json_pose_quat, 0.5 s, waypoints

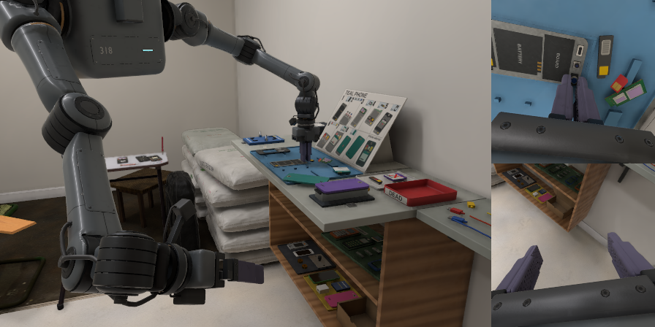R 592 -241 59, 14 84 -52, 92 8 37, 94. L 332 584 28, 0 0 -100, 64 77 0, 9. Base. Camera 918 -653 412, -55 78 -28, 82 57 -3
{"right": {"position": [0.592, -0.241, 0.059], "rotation": [0.224, -0.521, -0.700, -0.433], "gripper": 0.094}, "left": {"position": [0.332, 0.584, 0.028], "rotation": [0.002, 0.341, 0.940, 0.001], "gripper": 0.009}, "base": [0.000, 0.000, 0.000]}

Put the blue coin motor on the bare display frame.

{"right": {"position": [0.592, -0.242, 0.060]}, "left": {"position": [0.332, 0.584, 0.020], "rotation": [0.002, 0.342, 0.940, 0.002], "gripper": 0.008}}
